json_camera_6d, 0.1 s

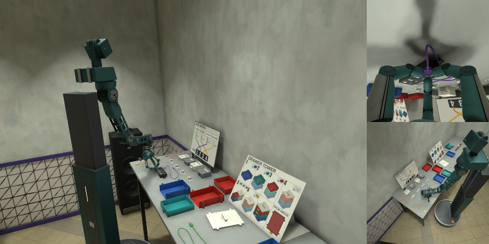R -215 361 1987, 52 86 2, 71 -44 55, 15, tips 0 -17 137, 15 9 137, -11 6 135. Base. Camera 825, -6 -97 -23
{"arm": {"position": [-0.215, 0.361, 1.987], "rotation": [-0.481, 0.270, 0.834, 0.709, -0.440, 0.551], "gripper": 0.015, "thumb": [0.000, -0.017, 0.137], "index": [0.015, 0.009, 0.137], "middle": [-0.011, 0.006, 0.135]}, "base": [0.000, 0.000, 0.000]}

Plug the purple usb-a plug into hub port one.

{"arm": {"position": [-0.215, 0.364, 1.989], "rotation": [-0.440, 0.338, 0.832, 0.686, -0.471, 0.554], "gripper": 0.011, "thumb": [0.000, -0.015, 0.136], "index": [0.011, 0.006, 0.134], "middle": [-0.011, 0.007, 0.135]}, "base": [0.000, 0.000, 0.000]}
